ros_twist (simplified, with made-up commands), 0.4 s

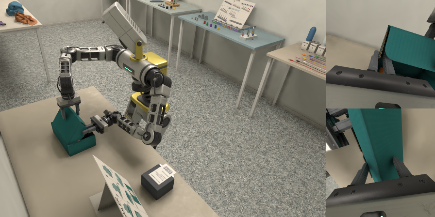R 470 -35 162, 3 0 -100, 100 -1 3, 67. L 459 86 126, 100 6 3, 6 -100 4, 13. Base. Camera 829 1091 1030, -55 -59 -58, -76 64 7

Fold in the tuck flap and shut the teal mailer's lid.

right_twist: {linear: {x: 0.000, y: 0.000, z: 0.000}, angular: {x: 0.00, y: 0.00, z: 0.00}}
right_gripper: {position: 0.066}
left_twist: {linear: {x: -0.069, y: -0.005, z: -0.002}, angular: {x: 0.00, y: 0.00, z: 0.00}}
left_gripper: {position: 0.013}
cmd_vel: {linear: {x: 0.000, y: 0.000}, angular: {z: 0.000}}
